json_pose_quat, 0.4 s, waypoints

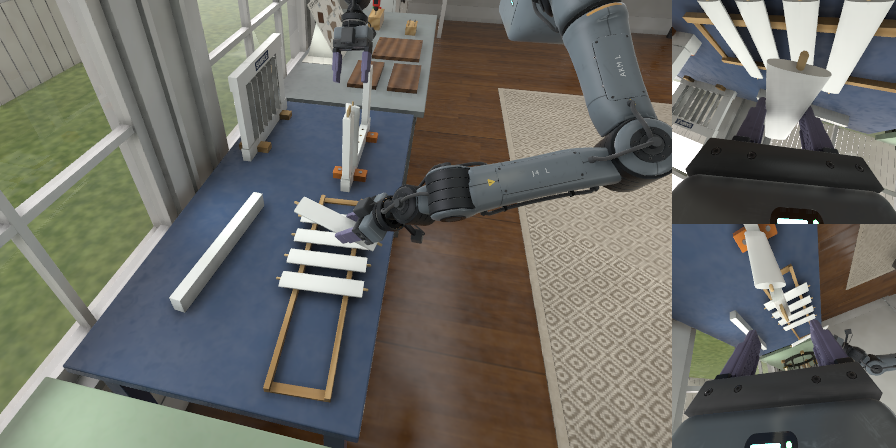R 451 87 329, -4 53 -85, -97 18 16, 70. L 383 485 158, 64 -33 -70, 27 94 -20, 47. Base. Camera 286 1113 767, 14 -71 -68, -98 -20 0
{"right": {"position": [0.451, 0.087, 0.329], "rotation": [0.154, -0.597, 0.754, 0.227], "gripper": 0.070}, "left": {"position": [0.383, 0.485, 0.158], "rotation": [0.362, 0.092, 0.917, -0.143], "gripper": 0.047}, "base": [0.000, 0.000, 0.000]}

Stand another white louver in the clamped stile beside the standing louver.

{"right": {"position": [0.457, 0.099, 0.369], "rotation": [0.155, -0.662, 0.629, 0.376]}, "left": {"position": [0.380, 0.341, 0.227], "rotation": [0.443, 0.210, 0.820, -0.297], "gripper": 0.037}}
